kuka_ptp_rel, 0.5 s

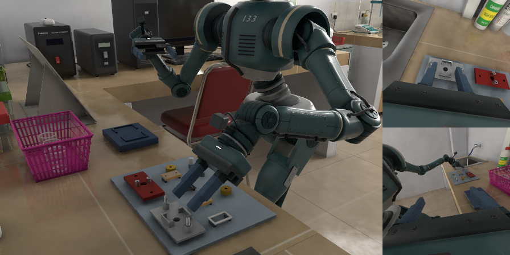R joints 11 28 16 130 -71 89 -36, 338 -153 215, 12 97 -20, 99 -12 3, 110. L joints 22 54 -10 91 -131 52 8, 597 457 64, 80 0 -60, -1 -100 0, 44. Torso joints 318. Base. Camera 890 946 421, -49 -79 -36, -85 53 -1

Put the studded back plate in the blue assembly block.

L: PTP_REL {A1 -1.57, A2 -1.51, A3 -0.77, A4 -1.65, A5 -1.15, A6 -3.02, A7 -0.73}
